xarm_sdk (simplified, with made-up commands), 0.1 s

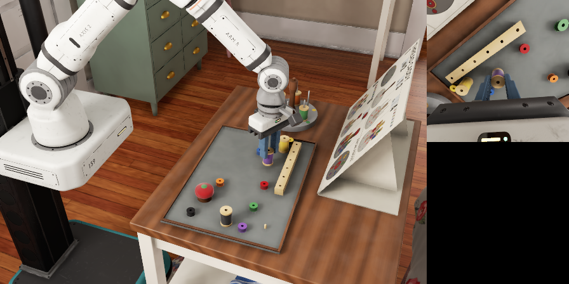R 603 136 841, 0 0 -100, -49 -87 1, 27. Base. Camera 841 -811 1595, -31 74 -60, 93 36 -3
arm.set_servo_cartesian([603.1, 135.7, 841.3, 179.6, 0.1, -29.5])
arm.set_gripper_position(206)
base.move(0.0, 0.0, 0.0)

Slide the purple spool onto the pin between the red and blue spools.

arm.set_servo_cartesian([599.0, 160.0, 864.3, 179.6, 0.0, -26.5])
arm.set_gripper_position(160)
base.move(-0.1, 0.0, 0.0)
